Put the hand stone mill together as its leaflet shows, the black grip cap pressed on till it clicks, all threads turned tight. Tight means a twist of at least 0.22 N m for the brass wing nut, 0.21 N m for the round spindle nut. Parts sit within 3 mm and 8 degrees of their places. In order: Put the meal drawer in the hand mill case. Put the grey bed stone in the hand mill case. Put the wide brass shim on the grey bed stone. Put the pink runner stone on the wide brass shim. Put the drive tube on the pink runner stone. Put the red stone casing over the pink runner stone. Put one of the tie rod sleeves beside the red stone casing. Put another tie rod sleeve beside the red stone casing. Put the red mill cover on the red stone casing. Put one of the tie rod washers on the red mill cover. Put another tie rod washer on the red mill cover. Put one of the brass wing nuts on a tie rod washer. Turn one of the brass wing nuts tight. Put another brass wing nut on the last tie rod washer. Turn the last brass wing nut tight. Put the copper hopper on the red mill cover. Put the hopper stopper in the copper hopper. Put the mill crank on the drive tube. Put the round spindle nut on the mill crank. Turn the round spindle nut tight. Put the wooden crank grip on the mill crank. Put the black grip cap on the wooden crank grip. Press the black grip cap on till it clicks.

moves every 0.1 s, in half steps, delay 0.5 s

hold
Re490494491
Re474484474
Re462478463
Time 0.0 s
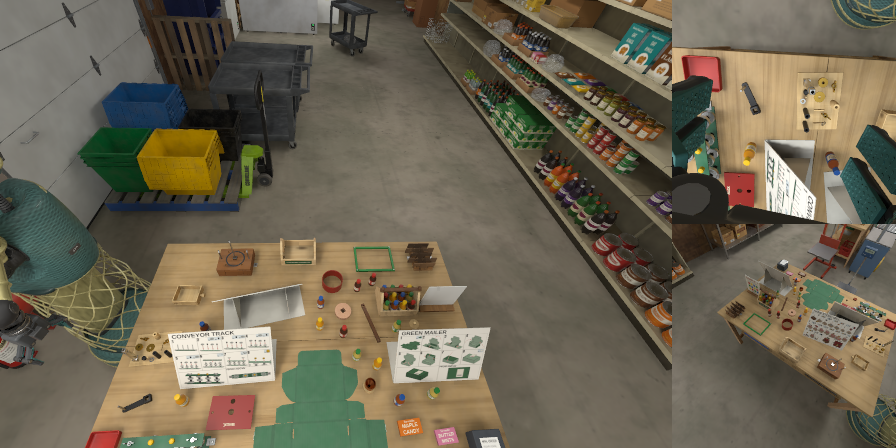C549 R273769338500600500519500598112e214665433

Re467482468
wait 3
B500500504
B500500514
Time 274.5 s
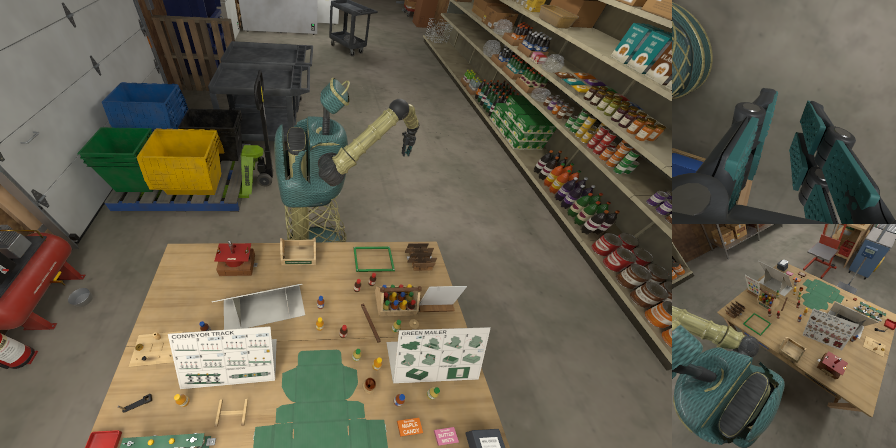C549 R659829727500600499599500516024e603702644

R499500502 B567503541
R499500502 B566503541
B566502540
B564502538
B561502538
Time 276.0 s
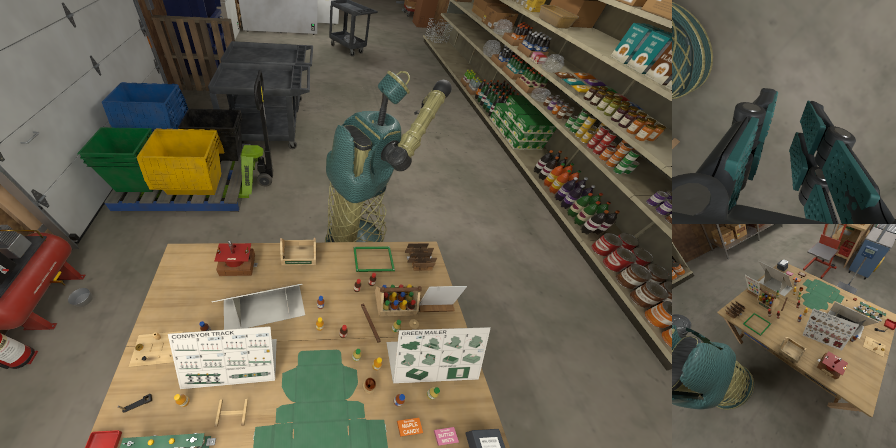C549 R703829816500600499585500553024e684702717

B504500497
B506500494
B509500490
B513500485
B517500481
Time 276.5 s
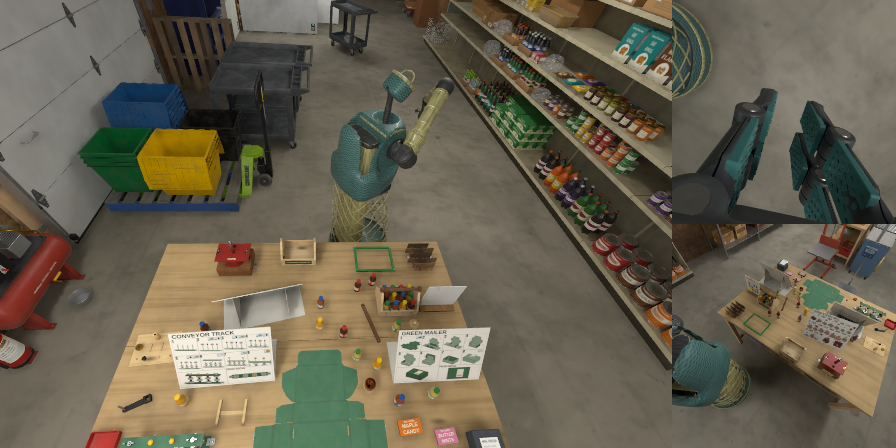C549 R706829824500600499583500556024e691702727

B520500477
R502502499 B523500474
B526500471
B529499467
B532499463
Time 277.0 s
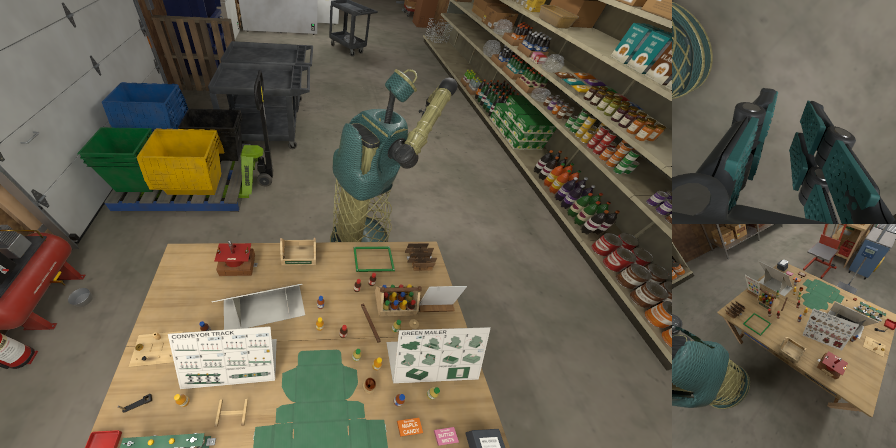C549 R717829821501600499585500553024e698702725

R502500499 B535499462
B538499459
B540498455
B543498452
B546498451
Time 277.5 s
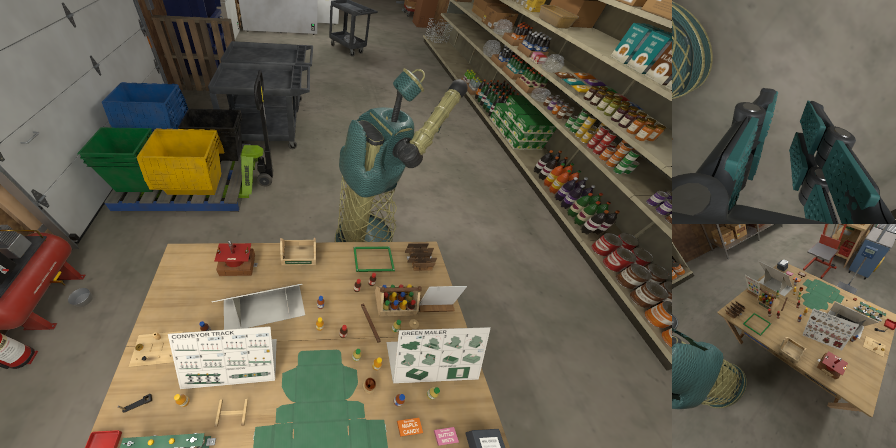C549 R745829813501600499590500543024e716702719

B548498448
B550497445
B552497443
B555497442
B557497440
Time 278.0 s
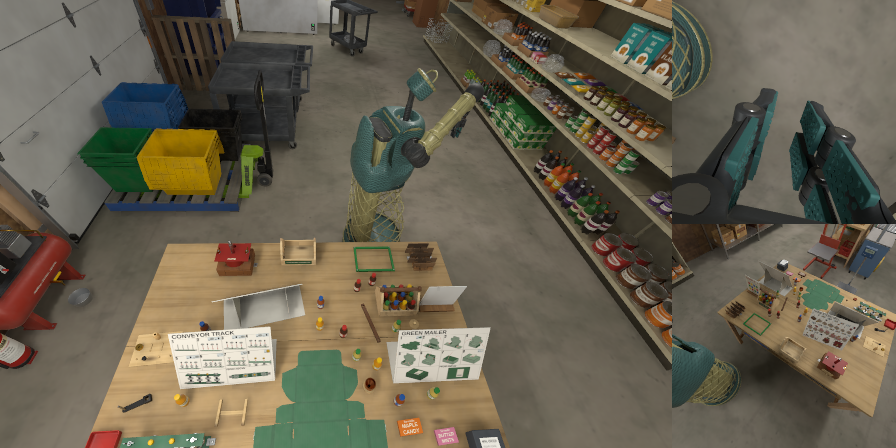C549 R780829797500600499596500529024e735702710

B559496437
R501500498 B561496435
B562496435
B563496433
B565496431
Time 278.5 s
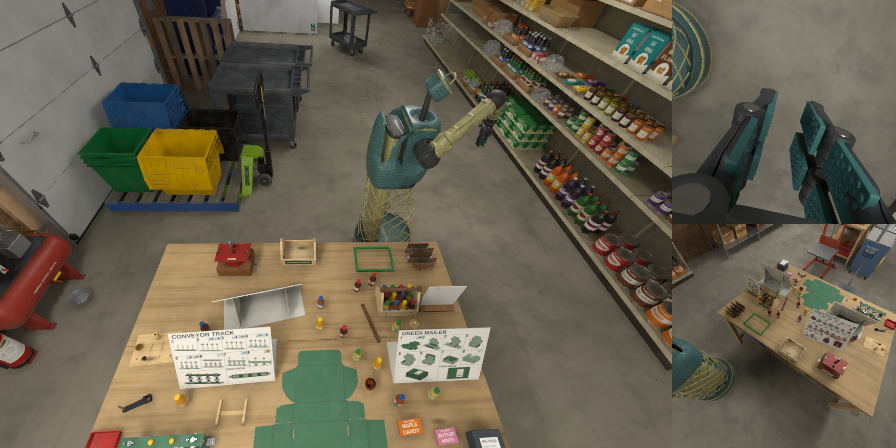C549 R826829766500600499600500508024e763702691

R501500498 B566495430
B568495427
B569495428
B569495428
B570495427
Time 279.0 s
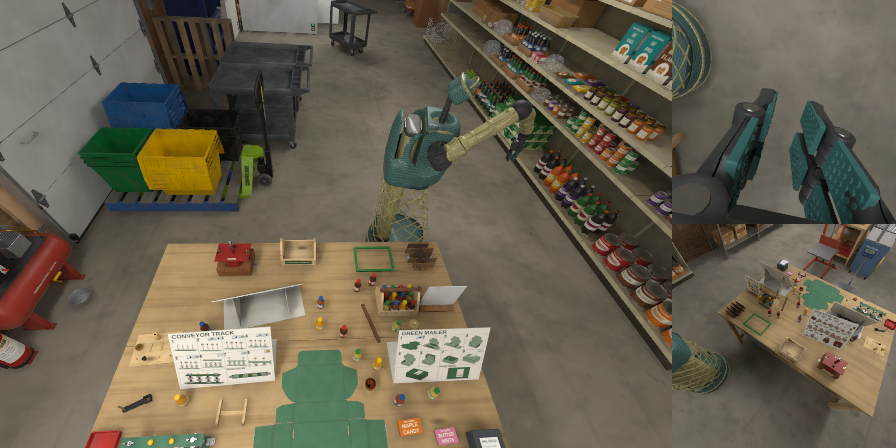C549 R874829712500600499598500480024e795702654

B570495426
B571495425
B571494425
R498498499 B571494423
B571494426
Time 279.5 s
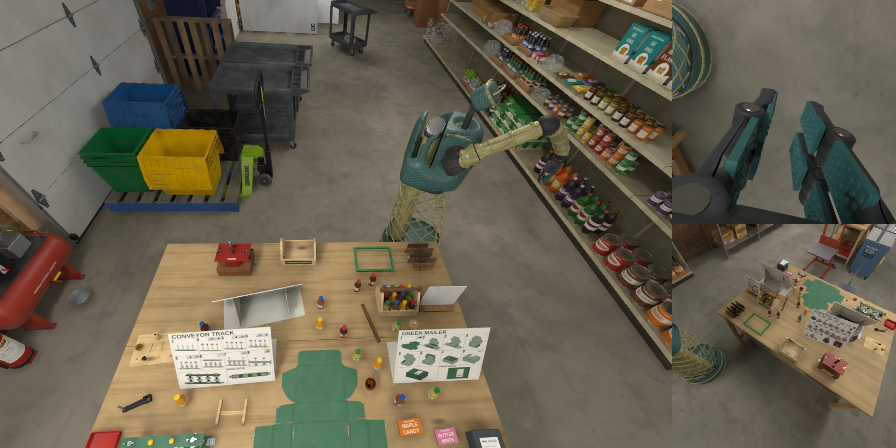C549 R905829645500600499589500454024e813702612

B571495427
B570495427
B570494425
B569494426
B569494428
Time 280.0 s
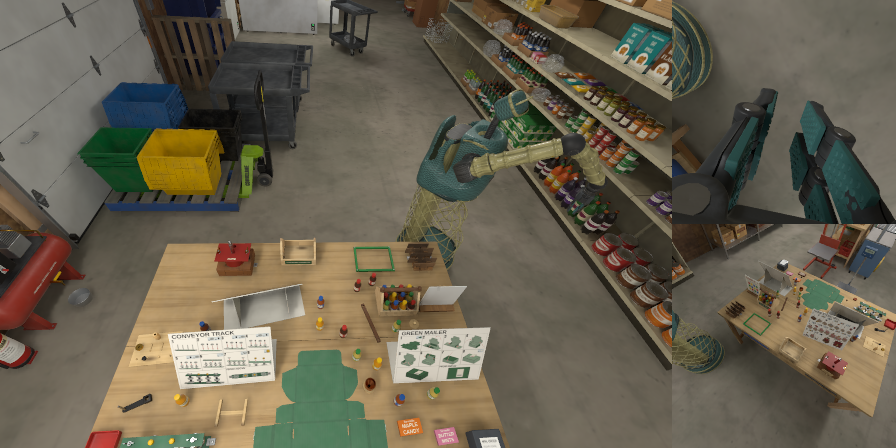C549 R917829570499600499572500430024e819702564

B568495430
B567495432
B566495432
B564495434
B563496436
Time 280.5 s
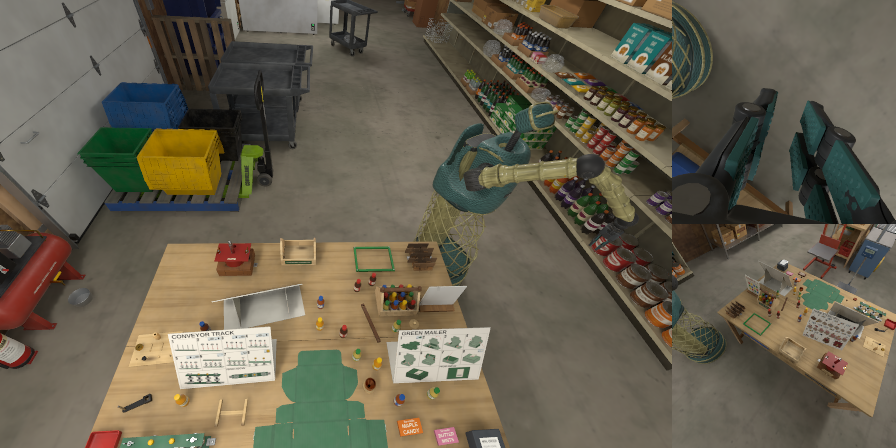C549 R909829503499600500551500414024e814702527

R499498502 B562496439
B560496439
B558496441
B555497445
B554497447
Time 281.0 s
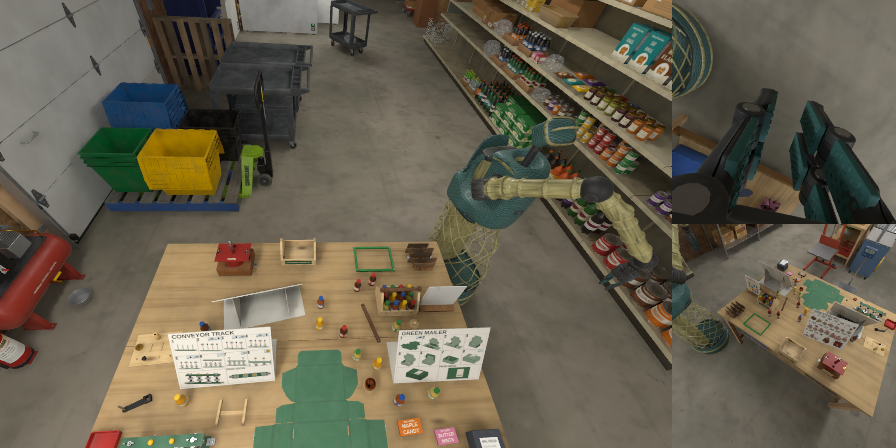C549 R882829437499600500526500404024e797702486

B552497448
B550498450
B548498453
B544498455
R501498502 B541498458
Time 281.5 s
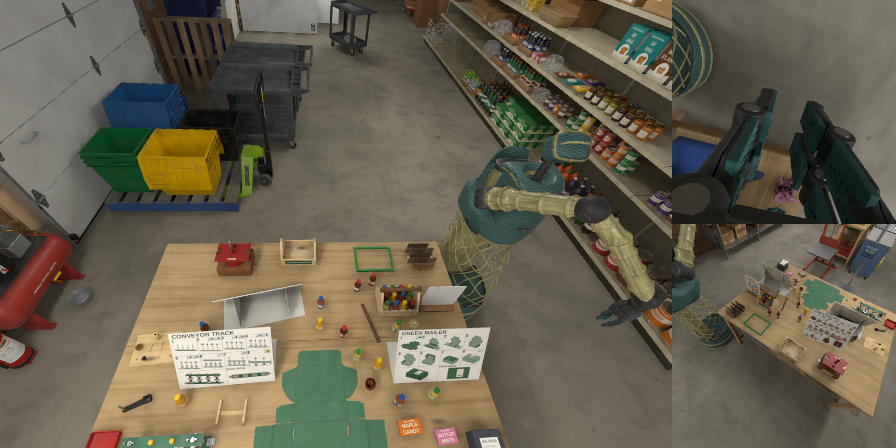C549 R841829383499600500501500400024e769702449

B540499461
B537499464
R502500501 B535499465
B532499468
B528499472
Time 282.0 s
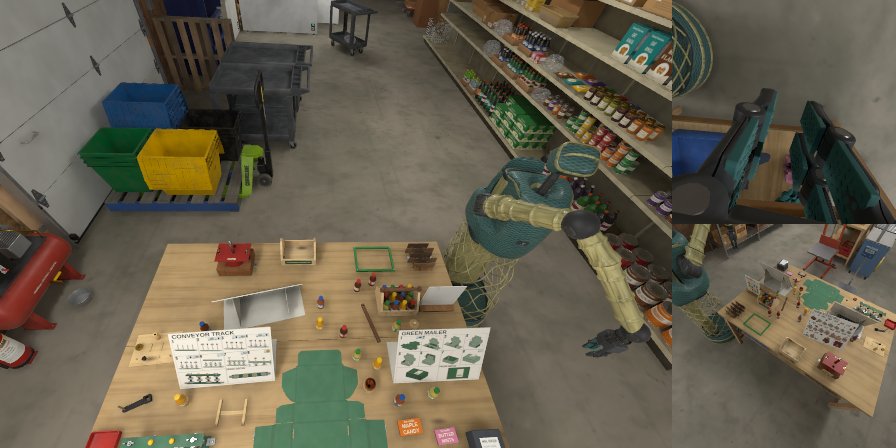C549 R803829351499600500482500402024e744702430

B525500475
B523500478
B520500480
B516500482
R504498501 B513500485
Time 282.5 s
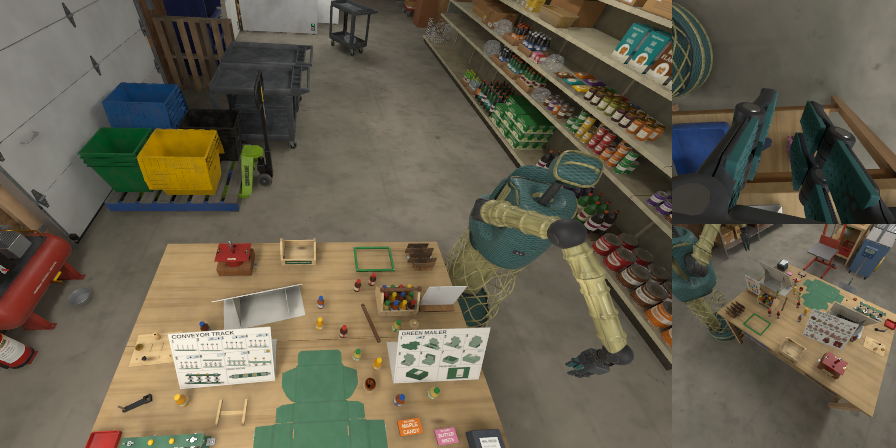C549 R772829333499600500469500405024e725702419

B510500488
B507500491
B504500494
R499500502
hold
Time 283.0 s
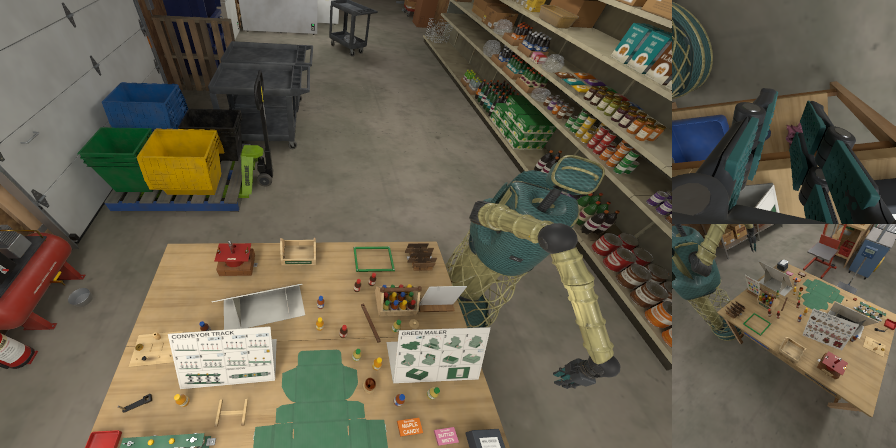C549 R756829325499600500462500407024e714702414

hold
hold
B501500501
B508500510
B520500525
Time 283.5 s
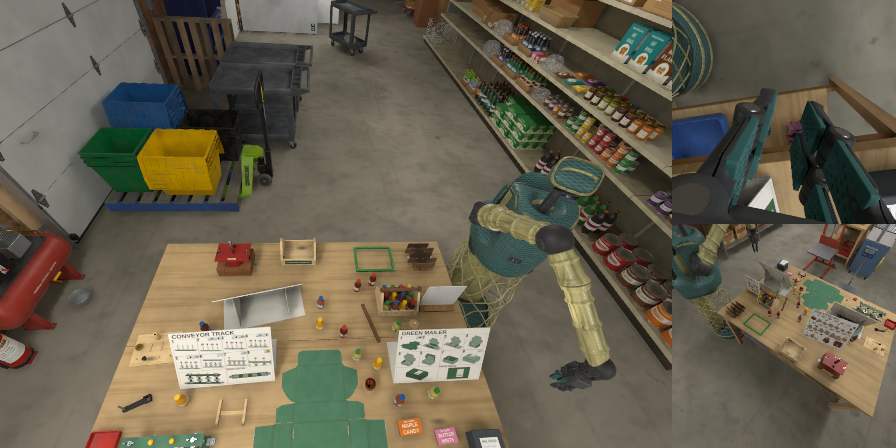C549 R752829324499600500461500408024e712702413

R502504494 B530501537
B530501539
B520501526
hold
R498490514
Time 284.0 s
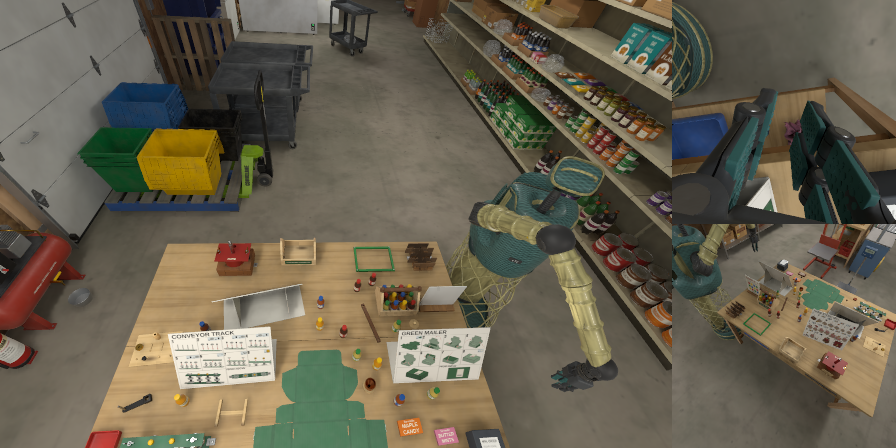C549 R754828322499600500462500407024e712702411

R499490512
hold
hold
hold
hold
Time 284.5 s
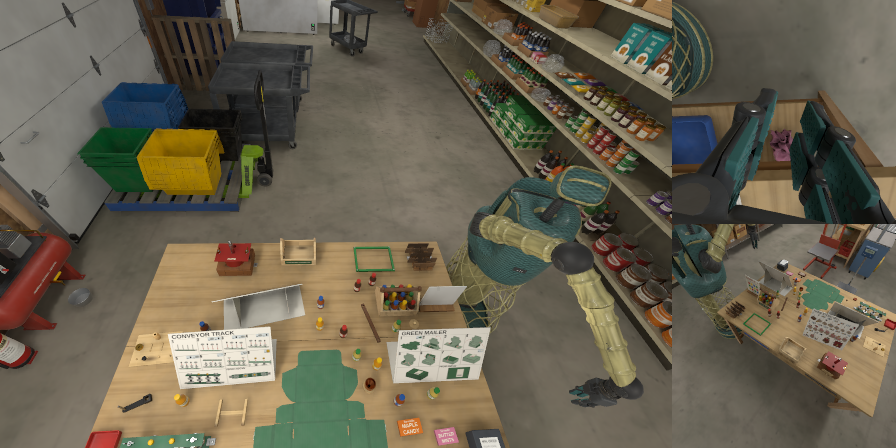C549 R767829311499600500471500404024e718702395

hold
hold
hold
R476502504500504500540
R446502508500508500540
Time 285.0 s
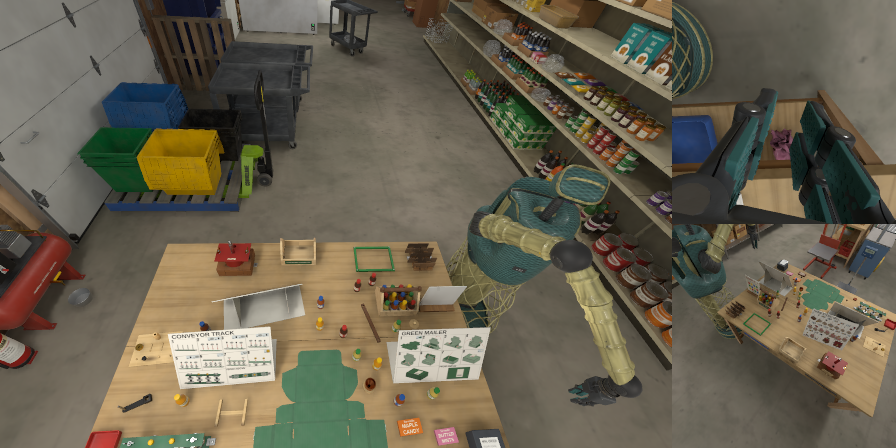C549 R767828311499600500470500404024e717702395

R411508509500512500539e447486511
R385512513500514500500e432484513
R370514515500516500500e426484515
R367512517500516500500e425486517
R367514517500518500500e427492518
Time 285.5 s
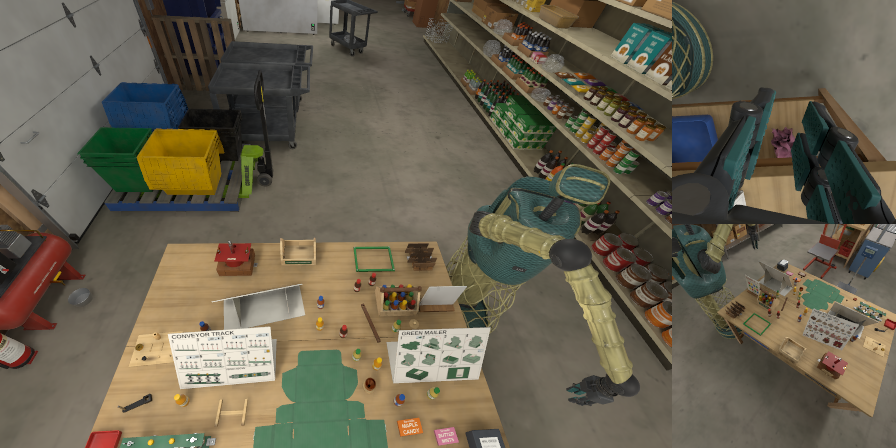C549 R761829311499600500467500405047e715701396

R365516516500518500500e428494520
R365516516500518500500e429498518
R365514516499518502500e429500518
R366512514499518502500
R368514515502516501500
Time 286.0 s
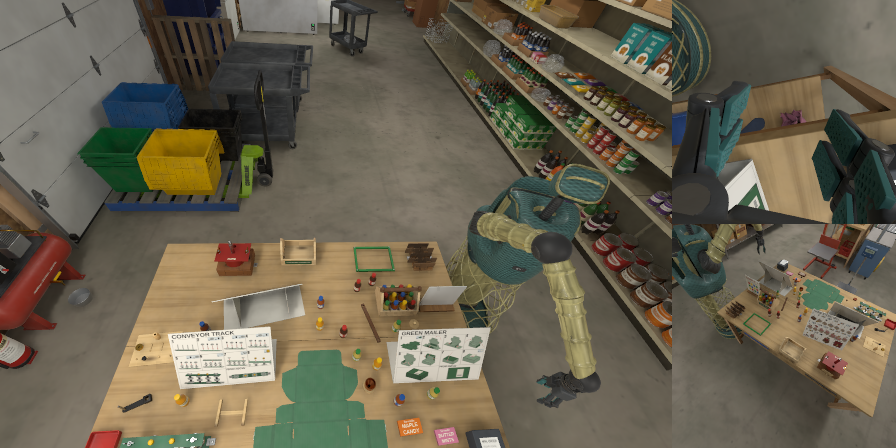C549 R731832314500600500456500410066e699698399

R367514517502516501500e431510519
R365514516499518502500e428512520
R366514514499518502500e432514521
R368514515499518502500e434518522
R368514515499518502500
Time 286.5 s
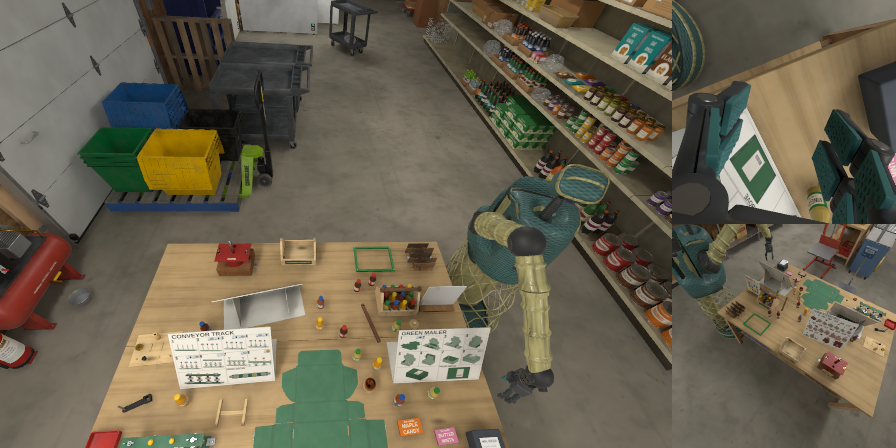C549 R691837319500600500440500420066e675698405

R368514515500518500500
R368514515500518500500e436526522
R365514516499516502500e434530522
R365514516499516502500e439532521
R368514515499518502500e443536518
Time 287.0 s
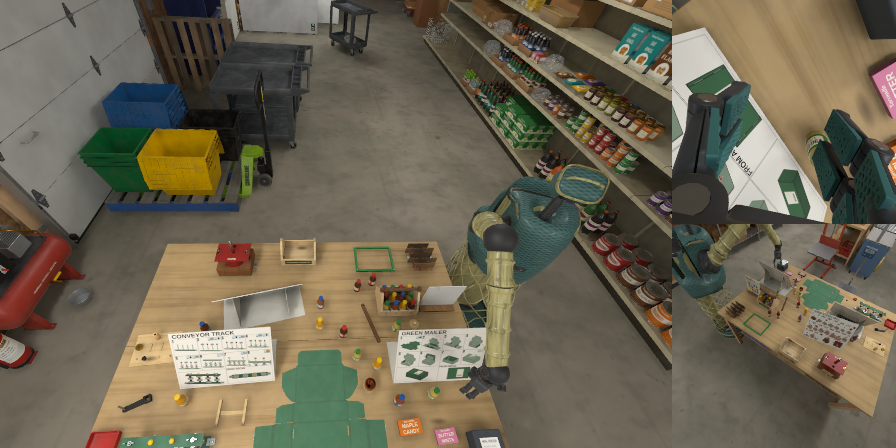C549 R658841322500600500429500430066e659701410

R370514515499518502500e445538519
R368514515500518500500e446542517
R366514514500518500500e446548515
R368514515499518502500e449552513
R368514515499518502500e453556512
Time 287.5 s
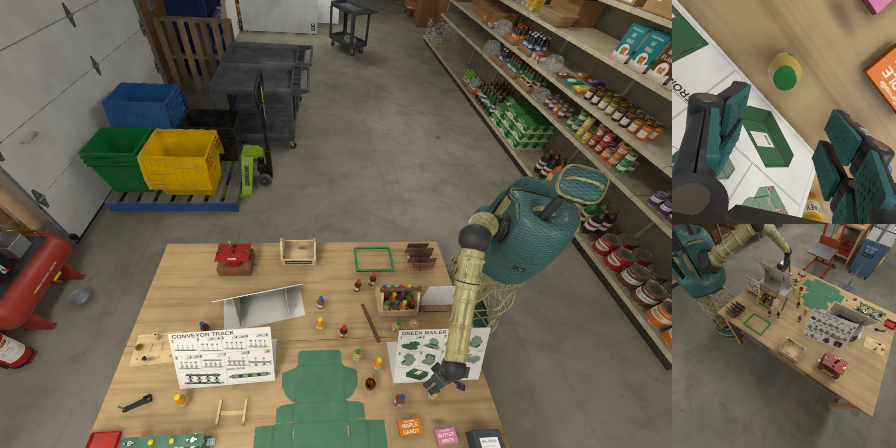C549 R621845327500600500418500443066e641709416

R370514515499516502500e457560507
R374516514499516502500e460566504
R389520512499514502500e465566501
R421526508499510502500
R458524503499506502500
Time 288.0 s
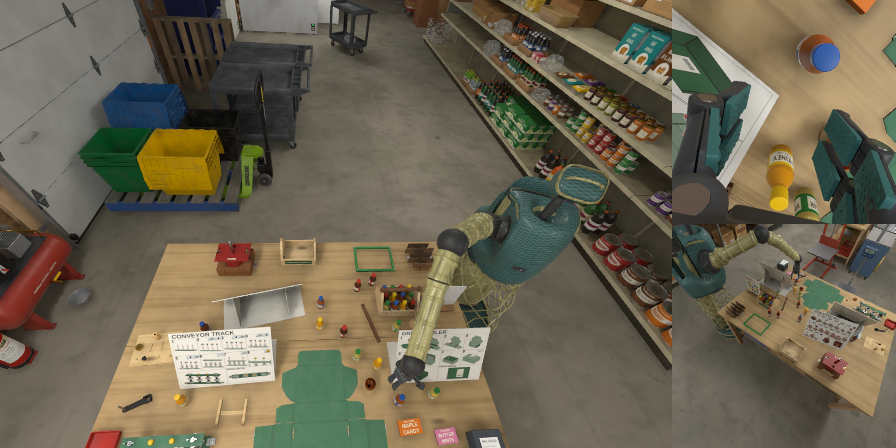C549 R585849331501600500410501457066e626722421

R485514500
hold
hold
hold
hold
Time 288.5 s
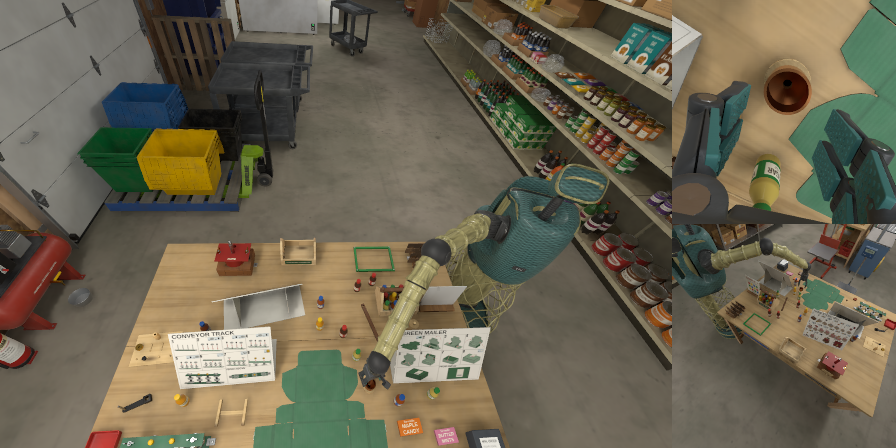C549 R556855334501600500405501469066e616739422

hold
hold
R502496499
hold
R502498499
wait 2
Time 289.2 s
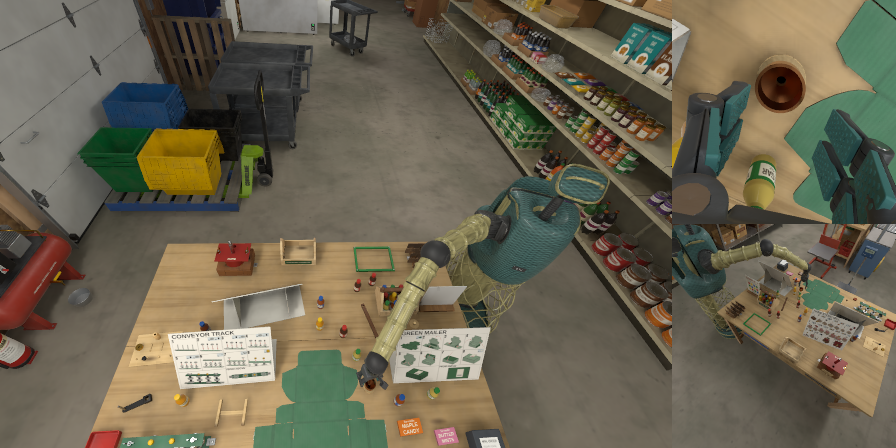C549 R555856334500600500405500469066e615742421

R513518489
R522538479
R520556480
R510558492
R504546499
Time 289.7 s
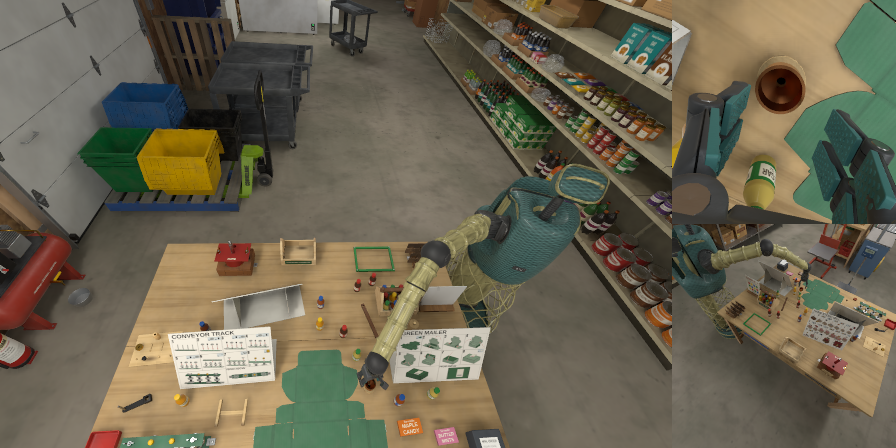C549 R555856334500600500405500469066e616741421

R502526501498502501500
R502512501
hold
hold
R502498501500500500470
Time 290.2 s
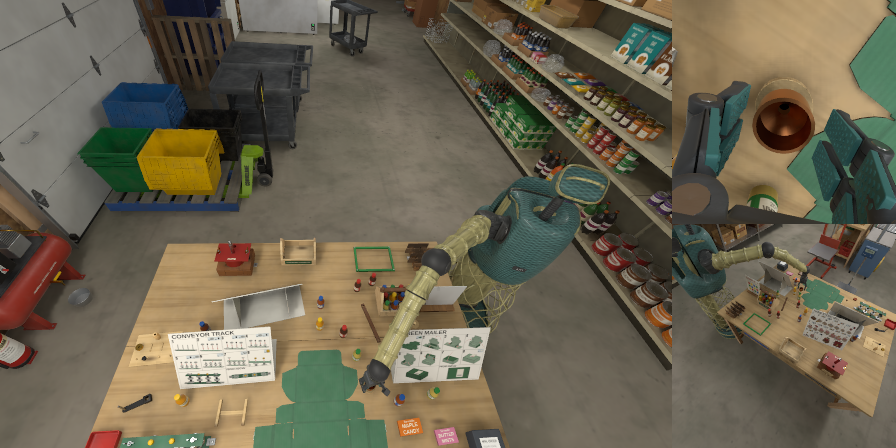C549 R559868330500600501405501469066e617748416

hold
hold
hold
hold
hold
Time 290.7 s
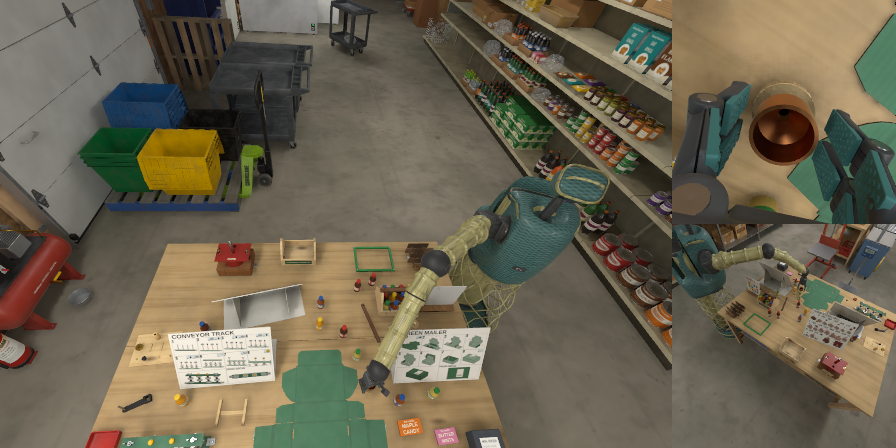C549 R559870330500600500405500470065e617750416

hold
hold
hold
R500496500
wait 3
R502478501e496490507
R502456501
R503432503
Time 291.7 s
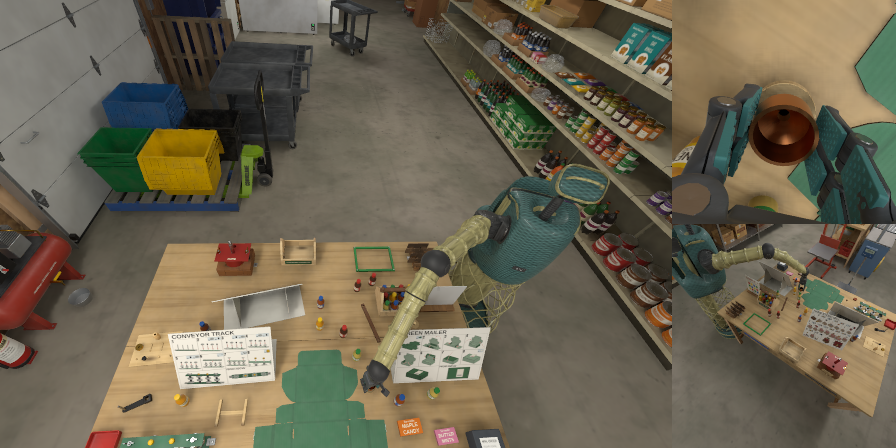C549 R559870330500600500405500470049e617750416

R511416507
R521392514e508416533
R533376525e513398545
R546370537e519386555
R557374544e526386559
